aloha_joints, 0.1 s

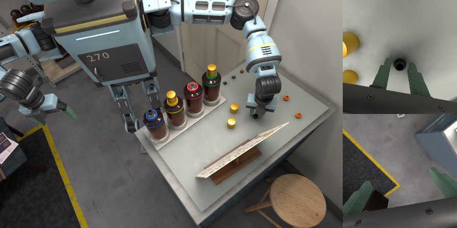R joints 124 47 -99 117 -72 90 -110, 379 -197 286, 0 0 -100, 0 100 0, 110. L joints 80 81 -91 83 90 -69 -22, 380 593 41, 0 0 -100, 41 91 0, 32. Torso joints 506. Base. Camera 832 263 910, -53 -5 -85, 13 98 -14
[1.400, 1.409, -1.587, 1.449, 1.563, -1.204, -0.384, 0.29, 2.159, 0.819, -1.725, 2.051, -1.256, 1.575, -1.928, 1.00, 0.506, 0.000, 0.000, 0.000]

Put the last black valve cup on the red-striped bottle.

[1.398, 1.408, -1.587, 1.449, 1.562, -1.201, -0.382, 0.29, 2.159, 0.818, -1.725, 2.051, -1.256, 1.575, -1.928, 1.00, 0.506, 0.000, 0.000, 0.000]
